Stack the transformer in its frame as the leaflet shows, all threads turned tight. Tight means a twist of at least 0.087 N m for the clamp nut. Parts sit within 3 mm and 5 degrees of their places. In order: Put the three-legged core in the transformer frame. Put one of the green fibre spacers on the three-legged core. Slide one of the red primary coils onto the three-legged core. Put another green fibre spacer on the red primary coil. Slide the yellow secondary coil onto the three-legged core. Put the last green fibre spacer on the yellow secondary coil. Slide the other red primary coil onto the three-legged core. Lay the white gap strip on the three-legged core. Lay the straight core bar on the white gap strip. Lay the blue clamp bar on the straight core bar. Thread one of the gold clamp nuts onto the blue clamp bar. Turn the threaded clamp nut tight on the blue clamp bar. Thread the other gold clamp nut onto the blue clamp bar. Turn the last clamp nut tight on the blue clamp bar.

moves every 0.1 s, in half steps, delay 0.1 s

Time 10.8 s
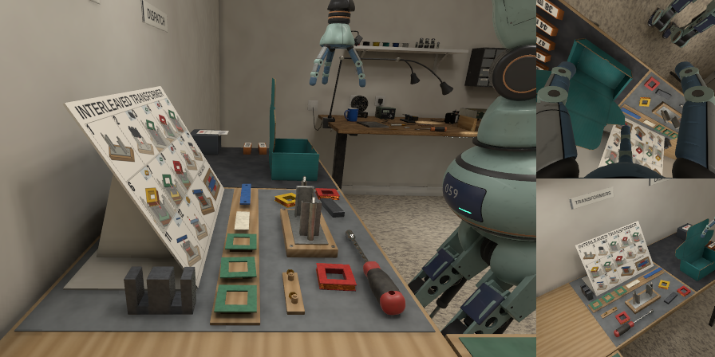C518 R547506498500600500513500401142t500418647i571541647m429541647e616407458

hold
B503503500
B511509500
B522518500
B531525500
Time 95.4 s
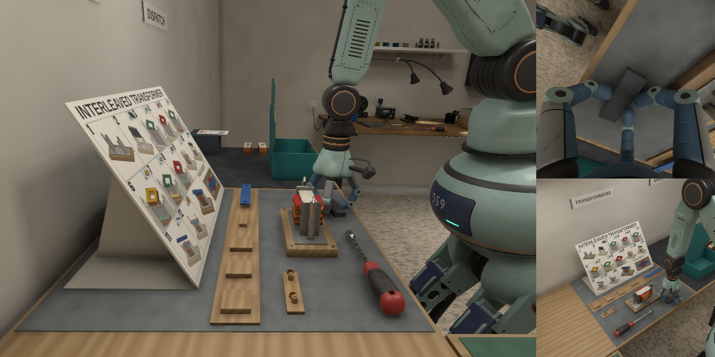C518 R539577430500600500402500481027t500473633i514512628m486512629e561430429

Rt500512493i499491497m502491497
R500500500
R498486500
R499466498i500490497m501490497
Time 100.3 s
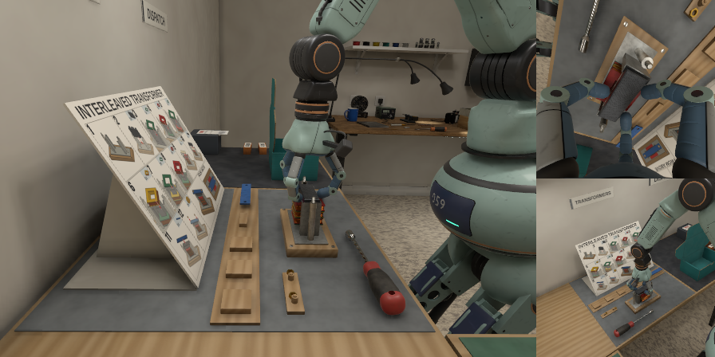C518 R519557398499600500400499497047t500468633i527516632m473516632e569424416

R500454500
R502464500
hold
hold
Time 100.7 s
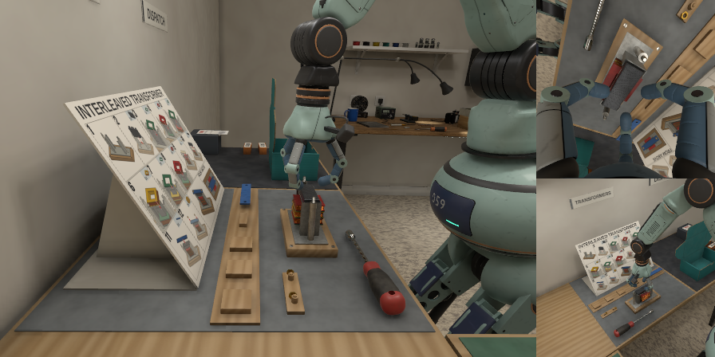C518 R519551398498600500400498497047t500468633i527516632m473516632e573421417

hold
R491480512500500502500t500499503i506503508m494503508
R481462526t500493510i509505513m491505513
R463472551t500488513i508505511m492504511
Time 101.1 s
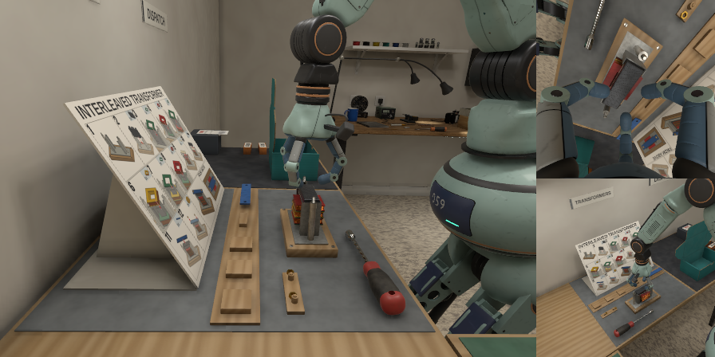C518 R518549399498600500400498496050t500468634i528517634m471517634e574420418

R445492573i507504507m494503507
R438510584500500502500t500495504
R438520584
R439528582501500502500
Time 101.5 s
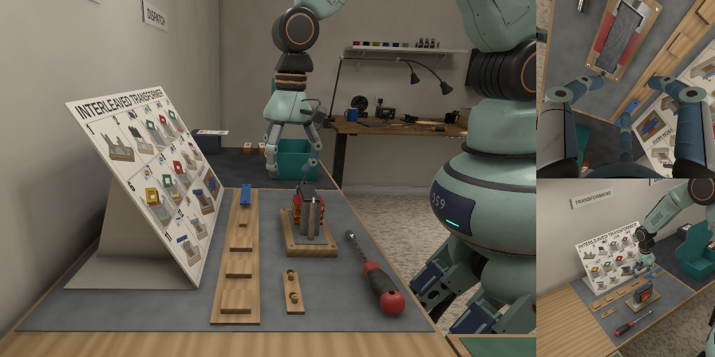C518 R506547415497600499400497496073t500456647i539523646m461522646e568424425

R441534580t500499500
R441540580501502502500
R445544575501502504500
R451550566
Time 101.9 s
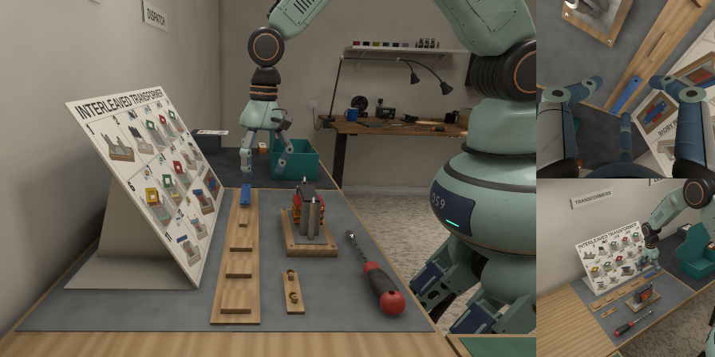C518 R495553431497600499400497497074t500455647i539523647m461522647e560431431

R460554554
R476550531501500502500
R491542512
R500522502
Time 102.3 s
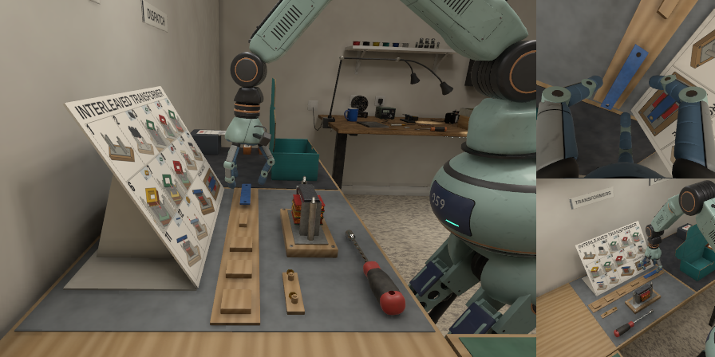C518 R486566442495600499400495497074t500455647i539523647m461522647e551442436

R500506500
hold
hold
Rt500509500i494496501m506497501
hold
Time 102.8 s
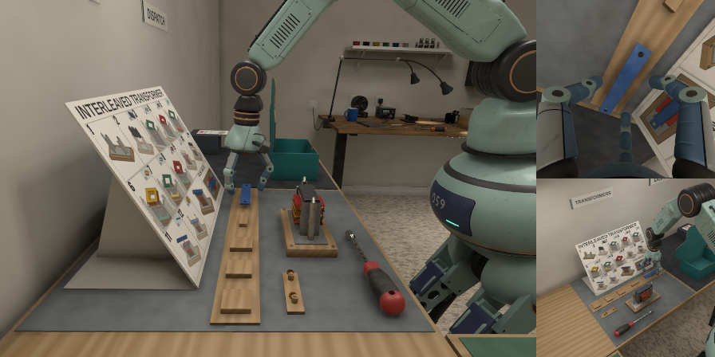C518 R486567442495600500400495497074t500455647i539523647m461522647e550443436

Ri494496500m506496500
Ri493496500m507496500
Ri493496500m507496500
Ri493496500m507496500
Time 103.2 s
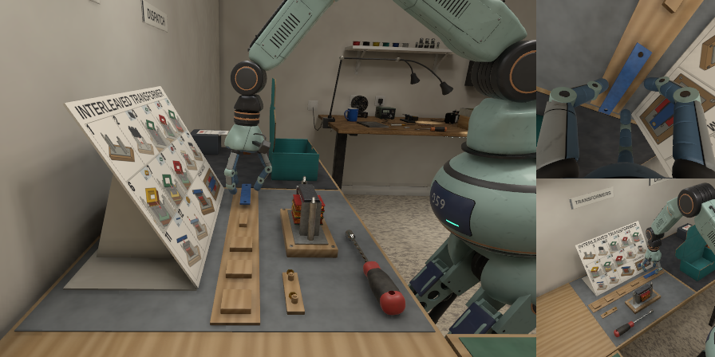C518 R486567442495600500400495497056t500464647i531518647m469518647e551443436

Ri495497499m505497499
hold
hold
R500508498
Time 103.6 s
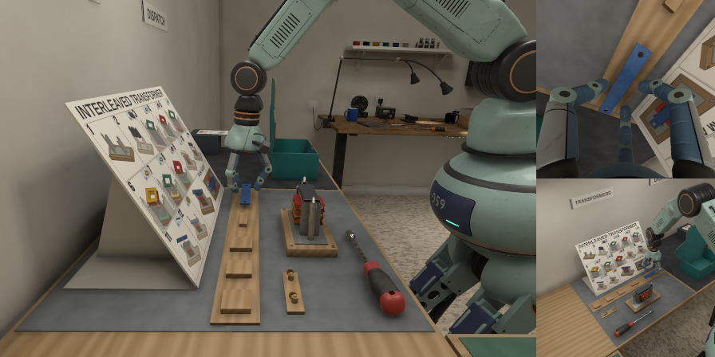C518 R486567442495600500400495497047t500464647i525514646m475514647e551443436

R500516498i499500500
R499520498
R498520500
R500512500
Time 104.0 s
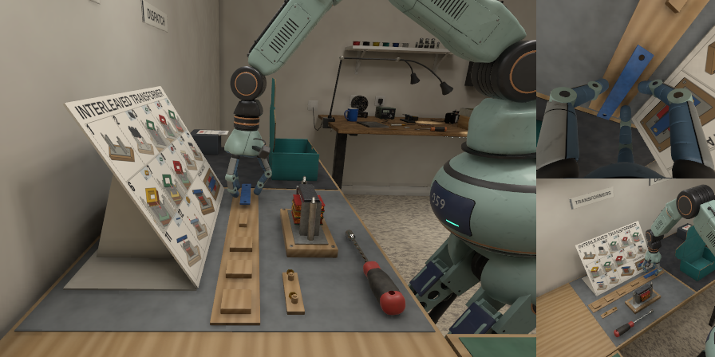C518 R486571442495600500400495497046t500464647i525514646m475514646e549444436

hold
hold
hold
Rt500508500i496498501m504498501
hold
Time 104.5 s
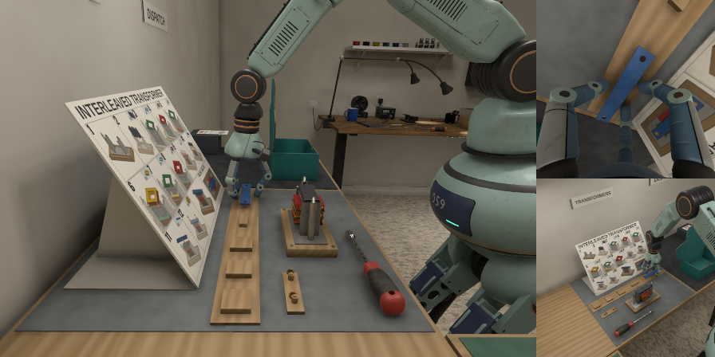C518 R486572442495600500400495497044t500466647i524514647m476514647e549445436

Rt500508500i496498501m504498501
Rt500505500i496498501m504498501
Ri496497501m504498501
Rt500503500i495497500m505497500
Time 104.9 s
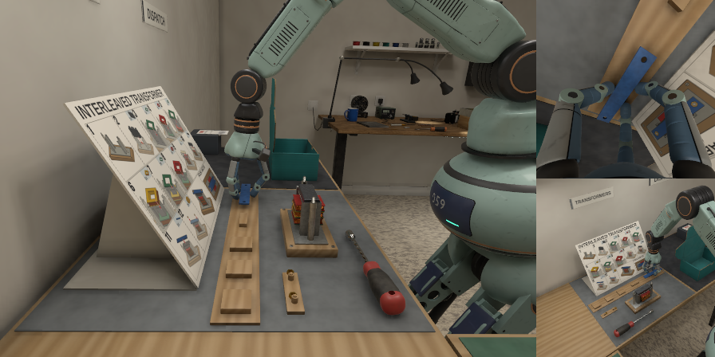C518 R486572442495600500400495497032t500474647i519512648m481512648e549445436

Rt500504499i495496499m505496499
Rt500506498i494495498m506495498
Rt500507497
Rt500508497i498496499m503496499
Rt500509496m501496499
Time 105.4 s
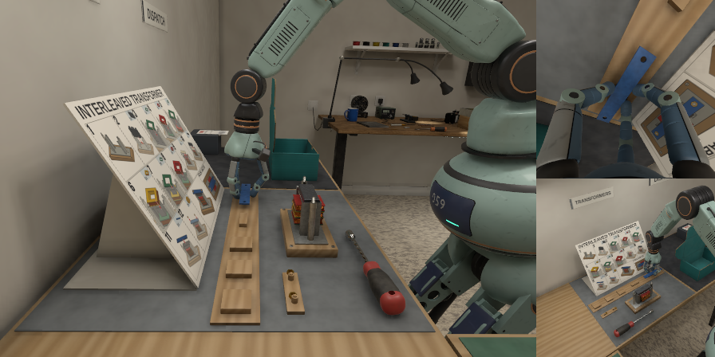C518 R486572442495600500400495497027t500474647i516510648m484510648e549445436

Rt500510496i500496500m500496500
R500496500
R503482495
R510464486
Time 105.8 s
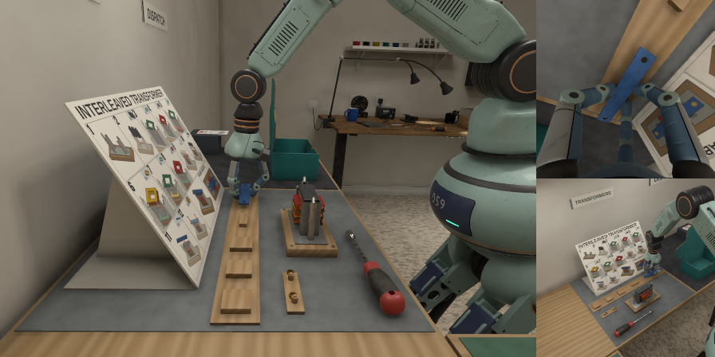C518 R486571442495600500400495497027t500475646i517511649m483511649e550444436

R524448469
R539442450
R549440436500500498500
R553444426
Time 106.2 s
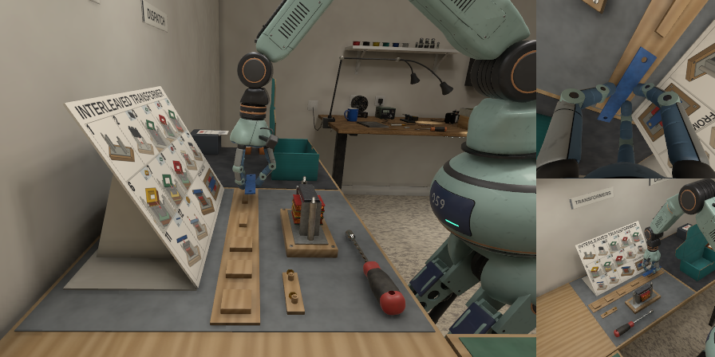C518 R491561436494600500400494497027t500476646i517511649m483511649e555436433

R556448421499500498500
R558454422
R558460422499500496500
R561466418
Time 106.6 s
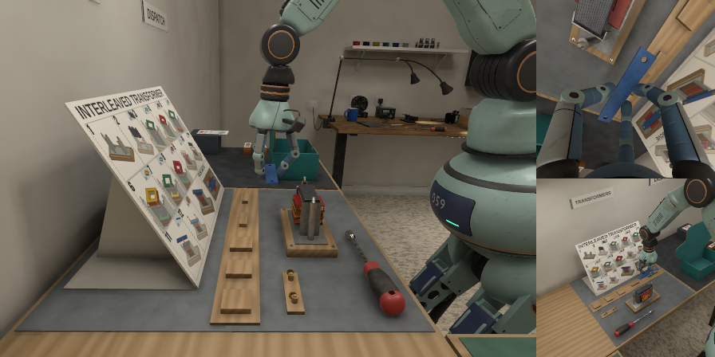C518 R505549417495600500400495497027t500476646i517511649m483511649e569423424

R558476422
R552486430499498498500
R537500449
R522510470
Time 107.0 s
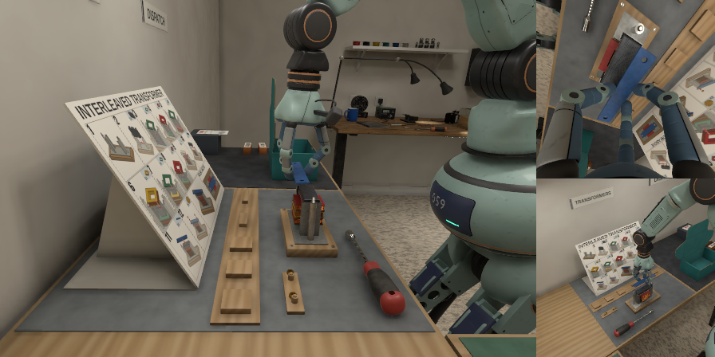C518 R516545402497600500400497497027t500476646i517511649m483511649e575419420

R512514484
R504510493
R500506498
hold
